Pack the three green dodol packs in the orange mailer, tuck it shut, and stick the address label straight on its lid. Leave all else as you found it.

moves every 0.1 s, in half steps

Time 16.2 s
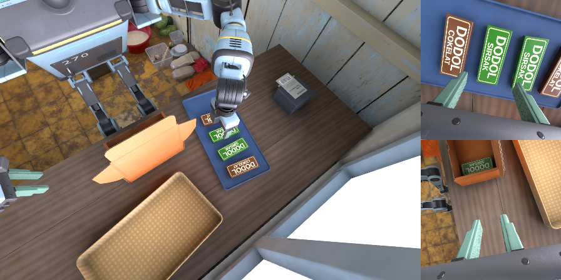C566 R408632279530593522559500419030e323602294 L525672340500600500544500410074e522609416

L533566517
L520560511e504522504
L509552505
L501536501
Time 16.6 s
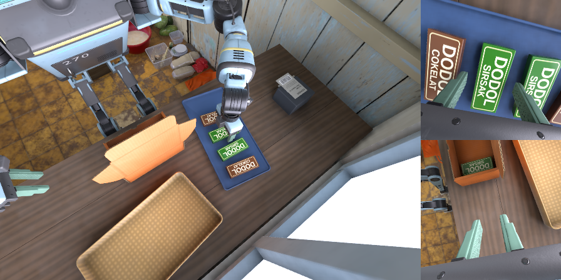C566 R408632279530593522559500419030e323603294 L529685343500600500544500410074e524615418

L500524500
hold
L500504500
hold
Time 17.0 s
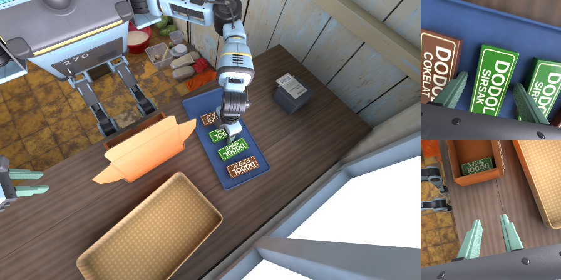C566 R408632279530593522559500419030e323602294 L529688343500600500544500410074e524616417

L500500500500500500471
hold
hold
hold
